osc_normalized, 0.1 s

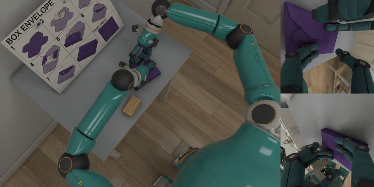R 558 -157 856, -13 69 -71, -6 -72 -69, 39, tips 0 -29 146, 12 26 146, -12 28 147. L 489 -160 852, 4 -57 -82, 2 -82 57, 40, tips 0 29 145, 12 -28 147, -12 -29 147. Base. Camera 258 115 1748, 21 -21 -96, -70 -71 0

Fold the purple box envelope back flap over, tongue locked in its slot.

[0.000, 0.000, 0.000, 0.000, 0.000, 0.000, 0.28, 0.000, 0.000, 0.000, 0.000, 0.000, 0.000, 0.000, 0.000, 0.000, 0.003, -0.001, 0.000, 0.000, 0.000, 0.000, 0.26, 0.000, 0.000, 0.000, 0.000, 0.000, 0.000, 0.000, 0.008, 0.000, 0.000, 0.000, 0.000]
